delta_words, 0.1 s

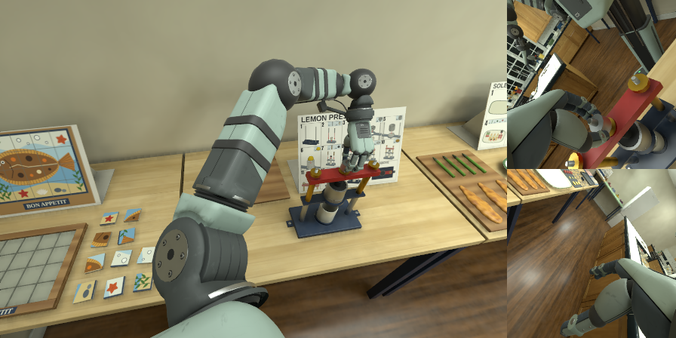R 446 371 -117, 0 100 0, 100 0 0, 81, tips 13 -8 103, 20 86 105, 5 88 106, -9 34 55. L 253 421 418, 0 100 0, -9 0 100, 20, tips 13 -21 104, 20 -55 106, 5 -53 105, -8 -36 47. Base. Head 65 46. Camera 1553, 0 72 69, 100 0 0

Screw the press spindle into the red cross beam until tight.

R away 1t500500500i500502500m500500500r500500500 L left 1 down 1 ccw 1 tipleft 1 close 13t500501500r500501501 B500500500
